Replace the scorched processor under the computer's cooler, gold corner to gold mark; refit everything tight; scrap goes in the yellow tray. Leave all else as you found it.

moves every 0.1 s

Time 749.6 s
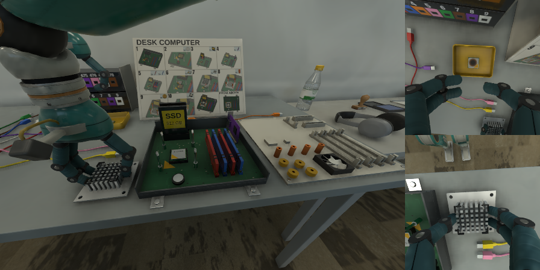C533 R453553295500600500401500487052t500464646i512533647m488533647e524474291 L417527352498600509598500520033t500526630i512476631m488475631e403467273 E492533

Rt500513497i500491498m500491498
Rt500522494i500486497m500486497
Rt500524493i500483496m500484496
Ri500482496m500482496
R500498500
R500493500
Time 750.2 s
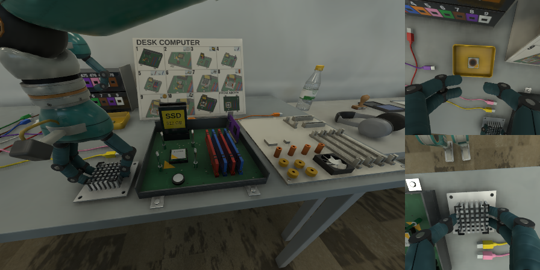C533 R453553295500600500401500487049t500467645i512533646m488533646e524474291 L417527352498600509598500520033t500526630i512476631m488475631e403467273 E492533

R500487500
R500478500
R501469500e503480503
R502462501e505475504
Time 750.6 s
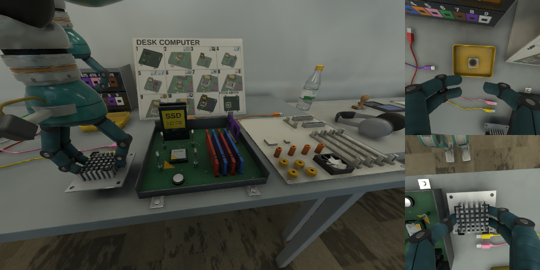C533 R453545295500600500401500487049t500467645i512533646m488533646e525469292 L417527352498600509598500520033t500526630i512476631m488475631e403467273 E492533

R506460502e509476505
R518470507e520482509
R530481514e531486512
R539491518e538492513
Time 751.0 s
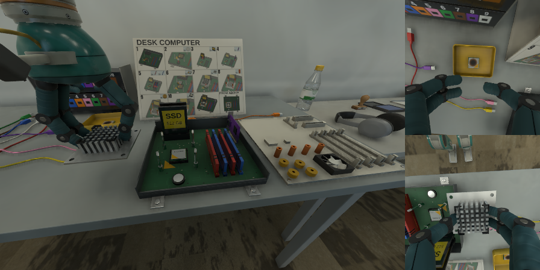C533 R460532299500600500401500487049t500467645i512533646m488533646e534460296 L417527352498600509598500520033t500526630i512476631m488475631e403467273 E492533

R542497519e541496511
R543500519e542498508
R542500518e540498506
R535503515e532500504
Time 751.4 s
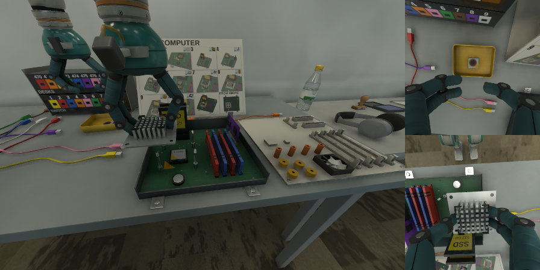C533 R478531306500600500401500487049t500467645i512533646m488533646e552459300 L417527352498600509598500520033t500526630i512476631m488475631e404467273 E492533

R527508512e524503502
R515511507e513505501
R506512503e505506501
R502509501e500504501
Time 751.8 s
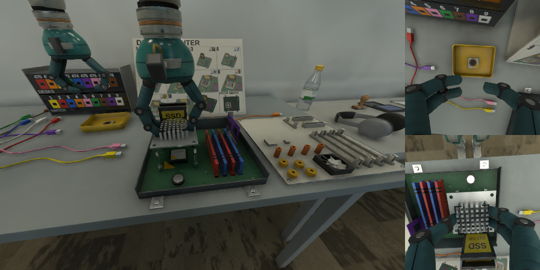C533 R486535310500600500401500487049t500467645i512533646m488533646e558461300 L417527352498600509598500520033t500526630i512476631m488475631e403468273 E492533

hold
hold
hold
R499502499
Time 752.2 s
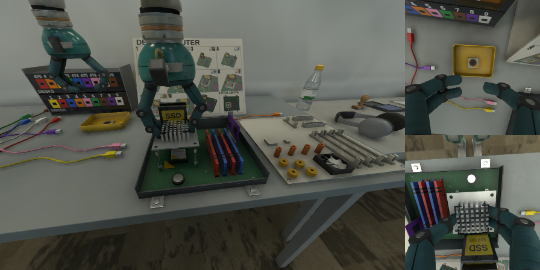C533 R486536310500600500401500487049t500467645i512533646m488533646e558461300 L417527352498600509598500520033t500526630i512476631m488475631e403467273 E492533

R499505499
R500506499
R500506499
R500507499
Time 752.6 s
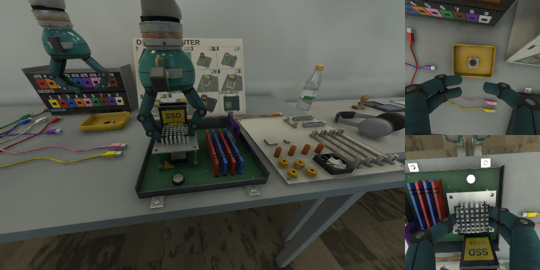C533 R486539310500600500401500487049t500467645i512533646m488533646e558463300 L417527352498600509598500520033t500526630i512476631m488475631e403467273 E492533

R500506500
R500503501
hold
hold
hold
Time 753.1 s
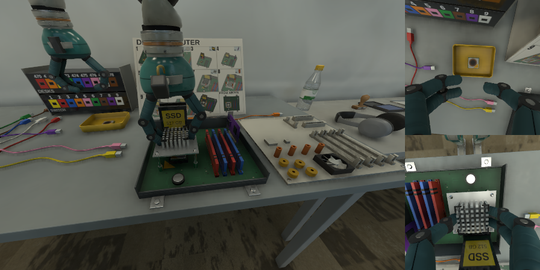C533 R486540310500600500401500487049t500467645i512533646m488533646e558464300 L417527352498600509598500520033t500526630i512476631m488475631e403467273 E492533

R500505500
R500510500
R500514500
R500513500
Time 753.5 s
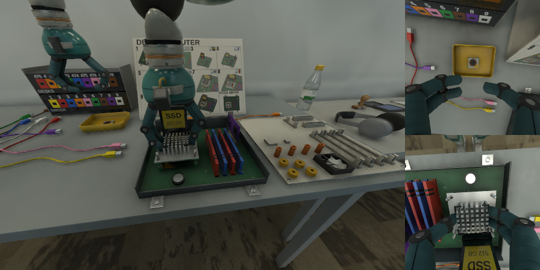C533 R486545310500600500401500487049t500467645i512533646m488533646e557466300 L417527352498600509598500520033t500526630i512476631m488475631e403467273 E492533

R500511500
R500508500
R500505499
hold
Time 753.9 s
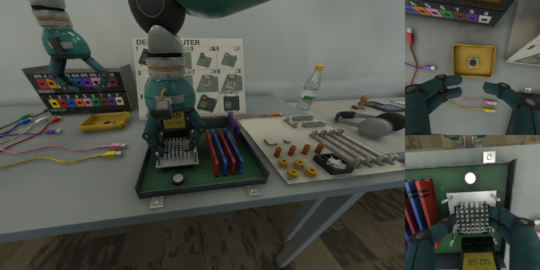C533 R486548310500600500401500487049t500467645i512532646m488533646e557468300 L417527352498600509598500520033t500526630i512476631m488475631e403467273 E492533

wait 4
Rt500512497i500491498m500491498
Rt500499500i500499500m500499500
Rt500499500i500501500m500501500
Rt500498500i500503500m500503500
Rt500497500i500504500m500504500
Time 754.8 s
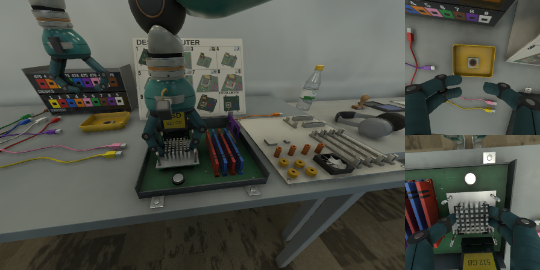C533 R486548310500600500401500487053t500464645i512534647m488534647e557468300 L417527352498600508598500520033t500526630i512476631m488475631e403467273 E492533

R500498500t500494500i500506500m500506500
R500492500
R500484500t500497500m500503500
R502473500
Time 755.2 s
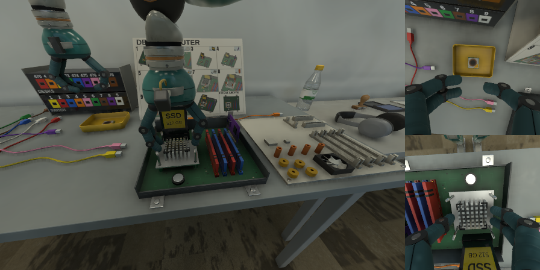C533 R486543309500600500401500487064t500459645i512540646m488540647e558467300 L417527352498600509598500520033t500526630i512476631m488475631e403467273 E492533

R508467501t500504500i500496500m500496500
R523474502500497500500t500512500i500488500m500488500e525480499
R539485502500495500500t500512500i500488500m500488500
R549494502500494500500t500512500i500488500m500488500
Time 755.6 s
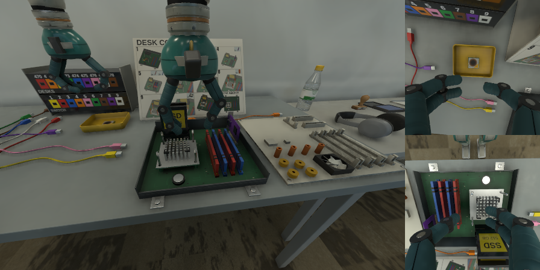C533 R498534310500600500402500482043t500470645i512530647m488529647e568459300 L417527352498600509598500520033t500526630i512476631m488475631e404467273 E492533

R552499503500493500500t500512500i500488500m500488500
R553501503500493500500t500512500i500488500m500488500
R553501503499494499500t500505499i500496499m500496499e546493485
R553500502499494499500t500502500i500497500m500497500
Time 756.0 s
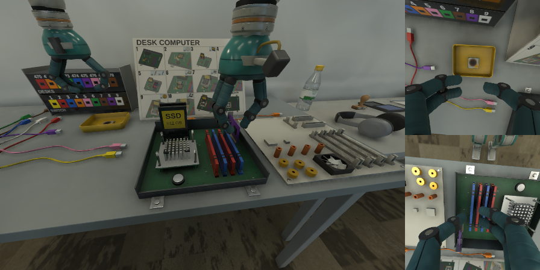C533 R521534311500600500404500473021t500481645i512519646m488519646e589458295 L417527352498600509598500520033t500526630i512476631m488475631e403467273 E492533

R552500502500493499500t500504499i500496499m500496499
R552504502500492500500t500512496i500490497m500490497
R549508503500492500500t500501500i500499500m500499500
R538519503500495499500t500506498i500495499m500495499
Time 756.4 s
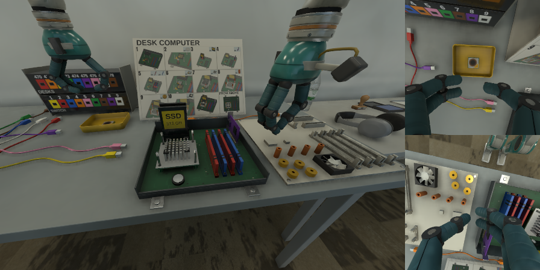C533 R542536312499600500407500462010t500487644i512514645m488514645e607456285 L417527352498600509598500520033t500526630i512476631m488475631e404467273 E492533

R525528502t500495503i500503502m500503502
R513526501t500496502
R504518500e500505501
R500510500500500500500
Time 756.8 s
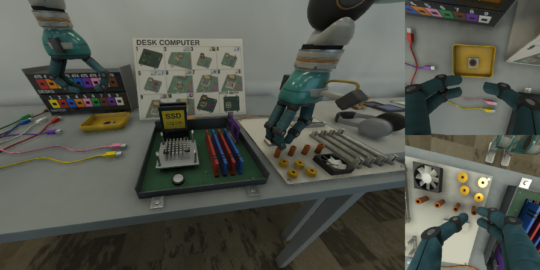C533 R547546312500600500408500461015t500484645i512515647m488515647e611460283 L417527352498600508598500520033t500526630i512476631m488475631e403467273 E492533

hold
hold
hold
R501504500
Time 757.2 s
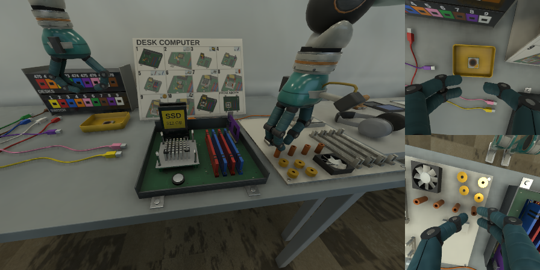C533 R547546312500600500408500461015t500483645i512516647m488516647e610460283 L417527352498600509598500520033t500526630i512476631m488475631e403467273 E492533

R501509500
R501511500
R500510500t500504500i500496500m500496500
R500506500t500505500i500495500m500495500
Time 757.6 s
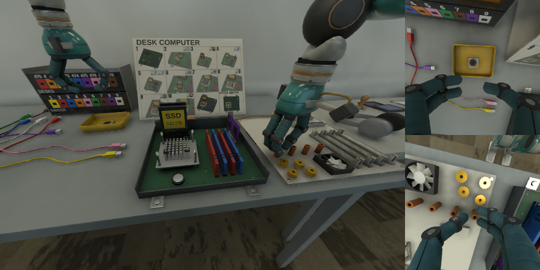C533 R547551312500600500408500461012t500485646i512514647m488514647e610462284 L417527352498600509598500520033t500526630i512476631m488475631e403467273 E492533

Rt500501500i500499500m500499500
Rt500504499i500497499m500496499
Rt500501500i500499500m500499500
Rt500504499i500496499m500496499
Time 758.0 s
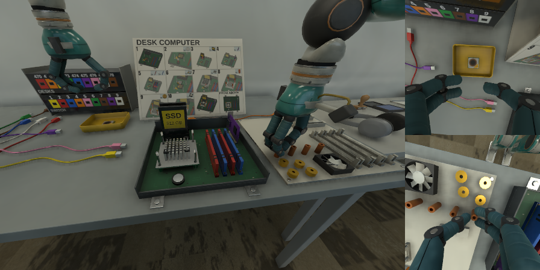C533 R548551312500600500408500461006t500488645i512511646m488511646e610463284 L417527352498600509598500520033t500526630i512476631m488475631e403467273 E492533

Rt500507497i500494498m500494498
Rt500499500i500501500m500501500
Rt500502499i500499499m500499499
R500498500t500505498i500496498m500496498
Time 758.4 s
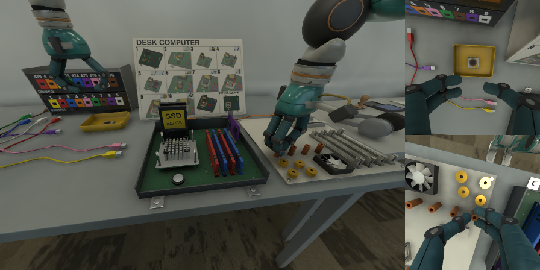C533 R548551312500600500408500461003t500490644i512510646m488510646e610463284 L417527352498600509598500520033t500526630i512476631m488475631e403467273 E492533

R500492500t500509497i500493498m500493498
R500483500t500508497m500494498
R499470500i500493497
R496463500t500502499i500496499m500499500
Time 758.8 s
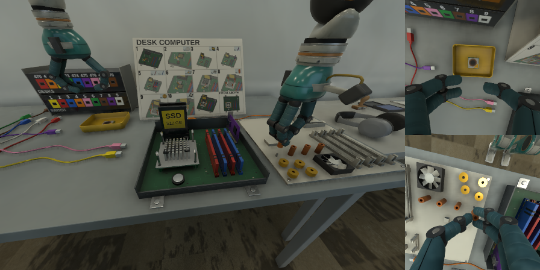C533 R547541312500600500408500461000t500492644i512509646m488507645e611459283 L417527352498600509598500520033t500526630i512476631m488475631e403467273 E492533

R483467501t500501500i500497499m500501501
R467476502t500500501i500499500e477490515
R454487504e464497523
R446495505e457503526
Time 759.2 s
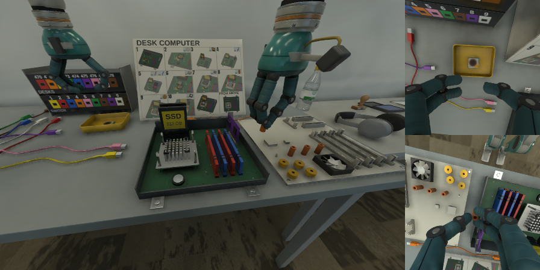C533 R532533314500600500408500461001t500491645i512510646m488508646e603455288 L417527352498600509598500520033t500526630i512476631m488475631e404467273 E492533

R444501504t500500499i500499500e452507525
R443500505m500501500e451506521
R444499505i500499500e450504517
R444501504e448506513
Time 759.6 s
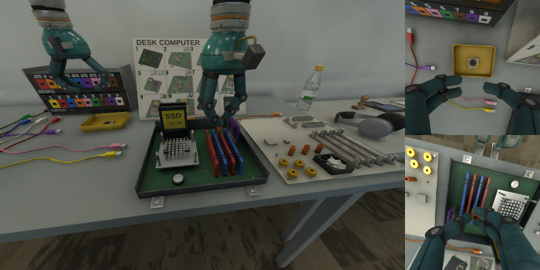C533 R511533316501600500408500461002t500490645i512510647m488508646e581457297 L417527352498600509598500520033t500526630i512476631m488475631e403467273 E492533

R444500504t500499500e448506509
R444498504i500500499e448504505
R448501503i500499499e450506502
R453501504t500501500i500499499e454506499
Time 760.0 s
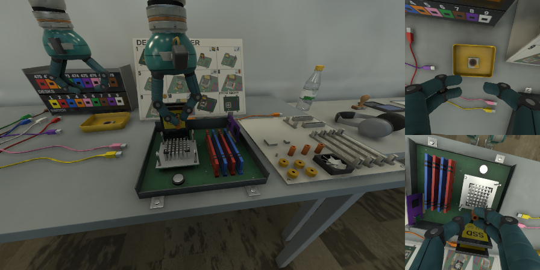C533 R485533318501600500408501461003t500489645i512510646m488509646e558460300 L417527352498600508598500520033t500526630i512476631m488475631e404467273 E492533

R466502503t500502500i500498500m500499500e466504497
R479504501
R491502501
Rt500502499i500498499
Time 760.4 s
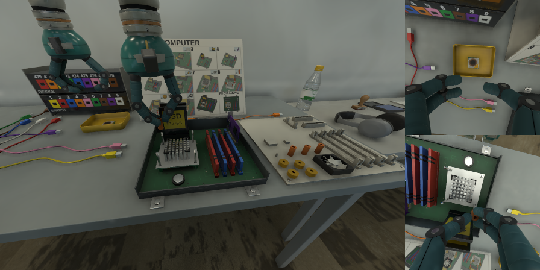C533 R477534318501600500408501461002t500490645i512509647m488508646e547462299 L417527352498600509598500520033t500526630i512476631m488475631e404467273 E492533

R500500501500500501500
hold
R500501500t500501500i500499500
R499504499
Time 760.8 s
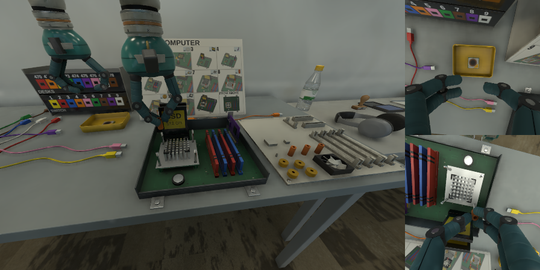C533 R477534319500600500408500461002t500490645i512509646m488508646e548462299 L417527352498600509598500520033t500526630i512476631m488475631e404467273 E492533

R499508499t500500501
R499509499i500499500
R500508500m500501500
Rm500499500
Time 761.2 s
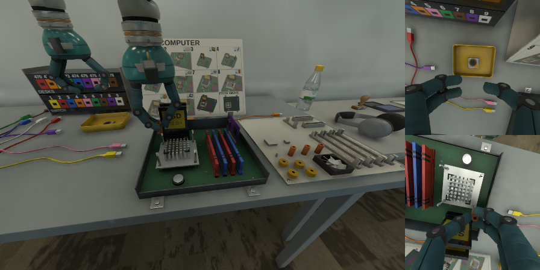C533 R476537318500600500408500461002t500490646i512509647m488508646e547464299 L417527352498600509598500520033t500526630i512476631m488475631e404467273 E492533

hold
hold
R501498500
R501495500
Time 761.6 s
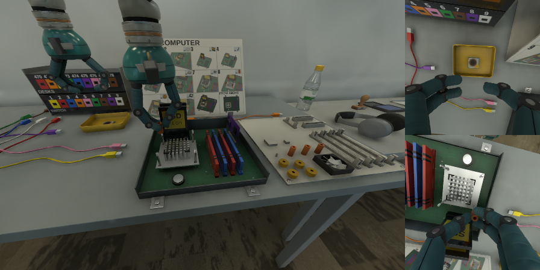C533 R476537318500600500408500461002t500490646i512509647m488508646e547464299 L417527352498600508598500520033t500526630i512476631m488475631e404467273 E492533

R500495500
hold
hold
hold
R500502501
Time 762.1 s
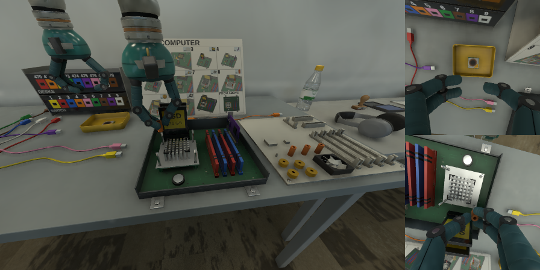C533 R476536318500600500408500461002t500490646i512509647m488508646e547463299 L417527352498600509598500520033t500526630i512476631m488475631e404467273 E492533

R500505501
R500506500
R500505500
hold
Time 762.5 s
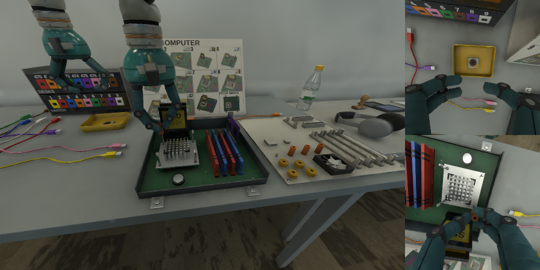C533 R476538318500600500408500461002t500490646i512509647m488508646e547464299 L417527352498600509598500520033t500526630i512476631m488475631e404467273 E492533

hold
hold
R500506500
R501511501
R501514501
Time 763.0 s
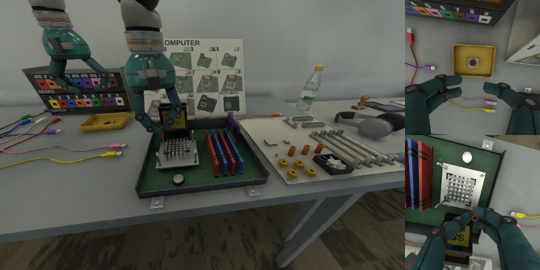C533 R477541318500600500408500461002t500490646i512509647m488508646e547466299 L417527352498600509598500520033t500526630i512476631m488475631e404467273 E492533

R500513501
R500511500
R500509500
R500505500
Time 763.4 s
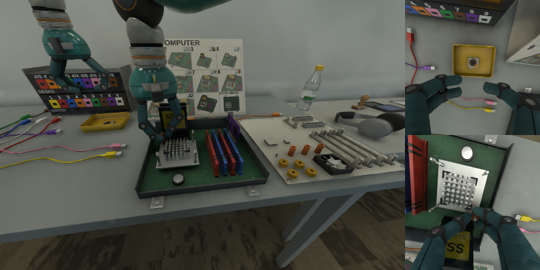C533 R477545319500600500408500461002t500490646i512509647m488508646e547469299 L417527352498600509598500520033t500526630i512476631m488475631e404467273 E492533

R500502500
hold
hold
Rt500500499i500500499m500501500
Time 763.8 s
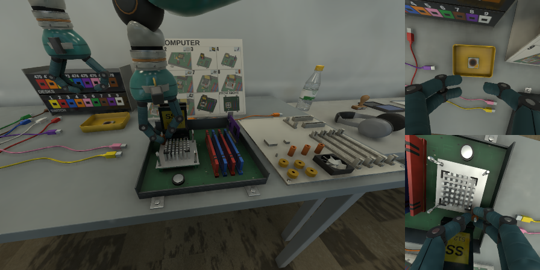C533 R477546319500600500408500461002t500490646i512509647m488508646e547469299 L417527352498600509598500520033t500526630i512476631m488475631e404467273 E492533

Rt500496500i500504500m500505501
R499500500t500491500i500509500m500510500
Rt500491500i500509500m500510500
Ri500507500m500508500
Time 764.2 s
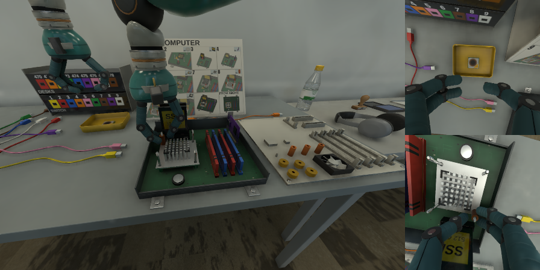C533 R476546319500600500408500461014t500484646i512515647m488514647e546469299 L417527352498600509598500520033t500526630i512476631m488475631e404467273 E492533

Rt500497500m500504500
hold
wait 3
R499500499
R498500499
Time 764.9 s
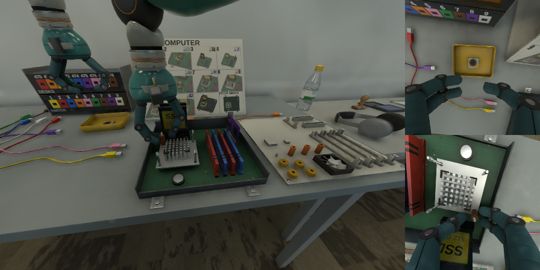C533 R476546319500600500408500461023t500480646i512520647m488520647e546469299 L417527352498600509598500520033t500526630i512476631m488475631e404467273 E492533

hold
hold
R500496500
R500489500
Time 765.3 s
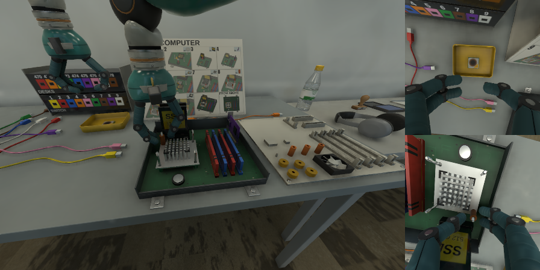C533 R476545318500600500408500461023t500480646i512520647m488520647e546469299 L417527352498600509598500520033t500526630i512476631m488475631e404467273 E492533

R503479500e504485502
R509472499e510480502
R518475498500498500500t500502500i500499500m500499500e520482503
R530485499500494500500t500505498i500496499m500496499
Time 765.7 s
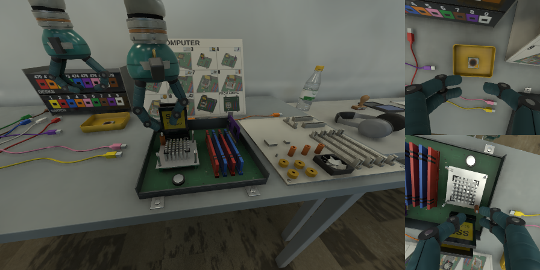C533 R478536318500600500408500461023t500480646i512520647m488520647e551462300 L417527352498600509598500520033t500526630i512476631m488475631e404467273 E492533

R542496498499491499500t500502500i500499500m500499500
R549498498500490500500t500505498i500496499m500496499
R552500498500490500500t500500501i500498501m500498501
R553501498500490499500t500502500i500498500m500498500e549494493
